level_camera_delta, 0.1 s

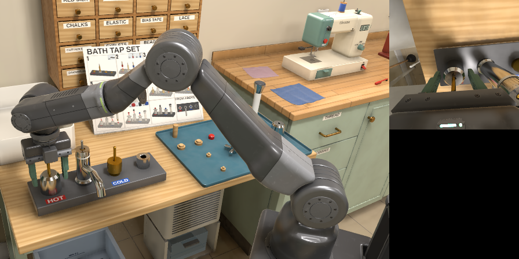R -319 685 851, 0 100 0, 86 0 52, 67. Camera 760, 5 51 86, 100 -9 0

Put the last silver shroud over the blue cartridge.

R500480501
